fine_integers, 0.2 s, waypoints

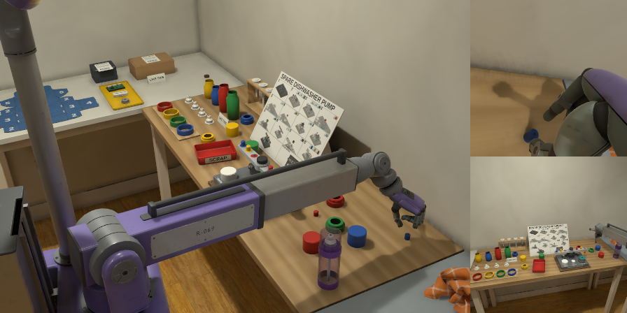R 884 166 893, 0 0 -100, 86 -51 0, 10, tips 16 27 122, 15 68 123, 6 36 87, -9 31 78, -19 32 71. Base. Camera 105 -895 1856, 21 84 -50, 96 -27 -5
88354,16576,89269,-27216,-15585,7,1048,1562,2669,12220,1532,6814,12296,618,3620,8689,-861,3127,7798,-1879,3210,7071,0,0,0

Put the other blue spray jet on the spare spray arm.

88322,16453,88711,-27258,-15613,34,1046,1572,2655,12223,1521,6899,12334,593,3605,8608,-881,3128,7718,-1779,3211,7057,0,-4,-1
